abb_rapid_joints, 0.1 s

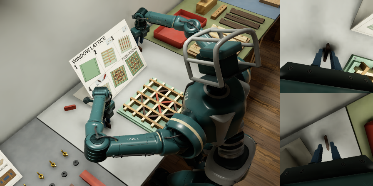R joints 102 26 -115 38 -71 80 23, 659 -322 59, 13 -3 -99, -23 -97 0, 26. L joints 108 52 -111 108 -81 80 56, 440 234 24, 0 0 -100, 5 -100 0, 26. Torso joints 248. Base. Camera -211 802 1161, 41 -53 -74, -80 -60 -1
T_ROB_R: MoveAbsJ [102.1,25.6,-114.9,38.1,-70.9,79.5,23.1], vmax, fine, tool0;
T_ROB_R: g_MoveTo 26.0;
T_ROB_L: MoveAbsJ [108.4,51.8,-111.4,108.2,-81.3,80.1,56.5], vmax, fine, tool0;
T_ROB_L: g_MoveTo 26.0;
Set_torso [247.7];
Set_base [0.0,0.0,0.0];

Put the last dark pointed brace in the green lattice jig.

T_ROB_L: MoveAbsJ [108.2,51.7,-111.4,108.2,-81.4,80.0,56.5], vmax, fine, tool0;
T_ROB_L: g_MoveTo 0.0;
Set_base [-0.2,0.0,0.0];
